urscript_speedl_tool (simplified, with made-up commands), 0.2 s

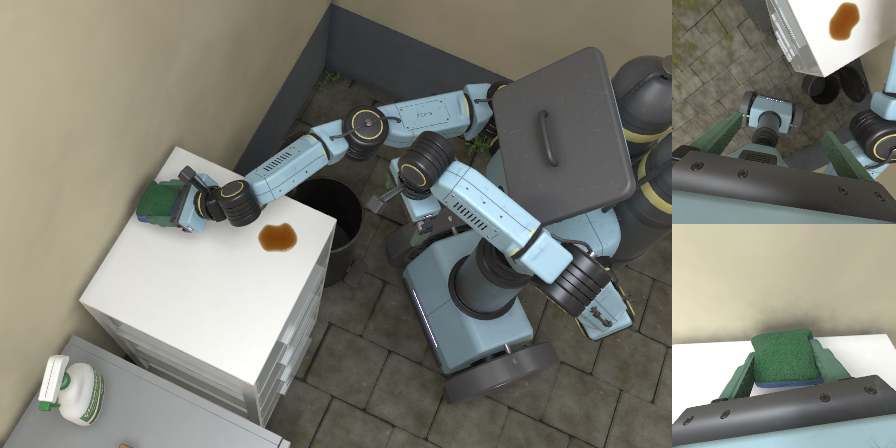R -259 1407 606, -82 53 21, 24 -1 97, 70. L 220 1217 522, 0 100 0, -35 0 94, 110. Camera 2312, 7 92 37, 100 -8 0

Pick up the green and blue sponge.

right: speedl(in_tool([0.042, 0.018, -0.105, 0.04, 0.01, -0.03]), a=5)
right: rq_move(98)
left: speedl(in_tool([0.000, 0.000, 0.000, 0.00, 0.00, 0.00]), a=5)
left: rq_move(0)
